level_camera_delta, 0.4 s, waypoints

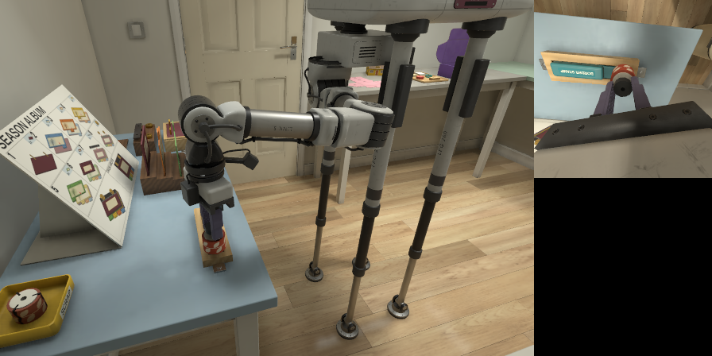R -110 388 485, 0 100 0, 57 1 -82, 29. Base. Camera 460, 0 49 87, 100 1 0

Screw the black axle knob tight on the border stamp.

R499500500500499501515 B500500500
